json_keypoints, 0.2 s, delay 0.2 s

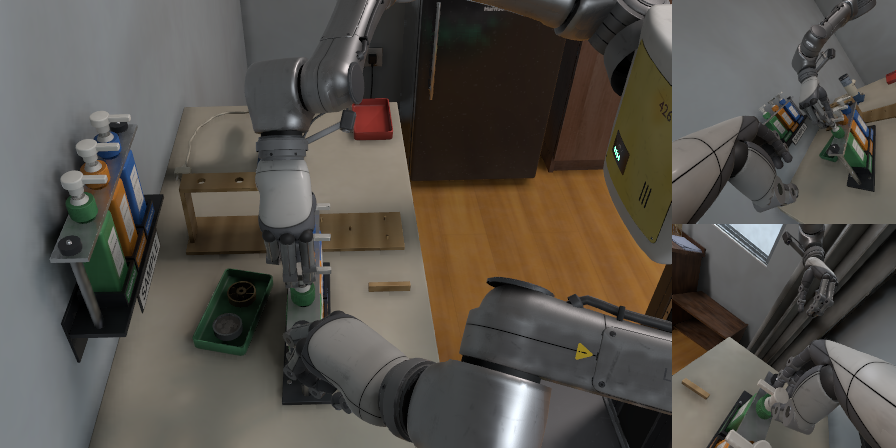R 621 169 1002, 0 3 -100, -1 100 3, 15, tips 16 33 133, 26 65 135, 6 64 133, -11 47 60. L 586 393 1064, 30 -30 -91, -64 64 -42, 30, tips 15 -28 134, 26 -73 135, 7 -74 135, -11 -43 71. Base. Camera 575 807 1638, 0 -75 -66, -100 2 -2
{"right": {"points": [621.2, 165.1, 1121.8, 621.3, 151.7, 1001.3, 621.0, 186.7, 1002.4], "thumb": [15.8, 33.3, 133.4], "index": [26.3, 65.5, 134.9], "middle": [5.8, 63.7, 133.2], "ring": [-10.6, 46.9, 60.3]}, "left": {"points": [550.4, 428.6, 1172.5, 570.5, 408.6, 1053.2, 602.3, 376.7, 1074.3], "thumb": [14.7, -27.5, 134.4], "index": [25.7, -73.2, 135.1], "middle": [6.6, -73.6, 135.3], "ring": [-10.8, -43.2, 71.1]}, "base": [0.0, 0.0, 0.000]}

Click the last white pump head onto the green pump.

{"right": {"points": [621.6, 166.3, 1126.1, 621.0, 159.5, 1005.8, 620.8, 179.7, 1006.4], "thumb": [20.3, 70.2, 116.3], "index": [21.9, 45.6, 126.9], "middle": [5.7, 47.8, 125.6], "ring": [-10.6, 47.0, 60.2]}, "left": {"points": [552.1, 429.3, 1171.9, 572.0, 409.4, 1052.6, 604.0, 377.2, 1073.8], "thumb": [14.3, -26.8, 134.4], "middle": [6.7, -73.7, 135.3], "ring": [-10.9, -43.2, 71.2]}, "base": [0.0, 0.1, 0.000]}
